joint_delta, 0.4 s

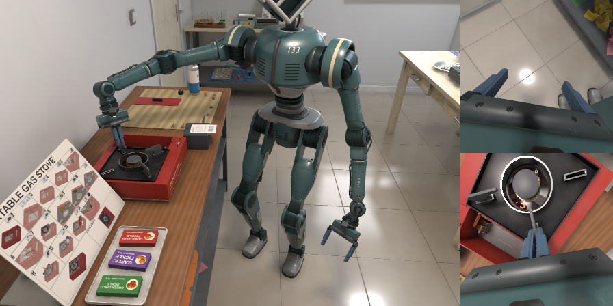R joints 77 49 -79 45 100 -81 101, 579 -437 933, 9 28 -96, 95 -31 0, 4. L joints -11 18 -1 36 -65 24 -121, 224 370 467, 51 -17 -84, -35 -94 -2, 110. Torso joints 431. Base. Camera 1339 557 1618, -71 -46 -53, -53 84 -1

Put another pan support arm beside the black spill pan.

R494504501510500505506496 B500500500
